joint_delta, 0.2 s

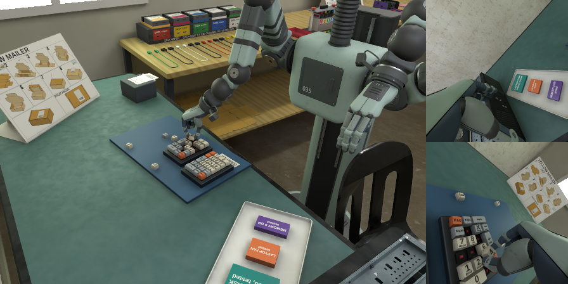R joints 143 -9 13 123 37 -7 66, 455 -240 71, 0 -1 -100, 52 -86 0, 7, tips 13 24 105, 13 52 106, 5 37 57, -8 35 51. L joints 168 52 49 115 74 -19 -33, 440 281 309, 0 0 -100, -100 0 0, 81, tips 13 10 103, 18 -89 104, 3 -89 105, -11 -90 102. Torso joints 594. Base. Camera 1069 533 686, -57 -62 -55, -74 67 2

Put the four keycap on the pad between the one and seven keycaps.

R441480557372605306641493t500505499i500495498m500500500r500500500 L500499501500500499501500 B500500500
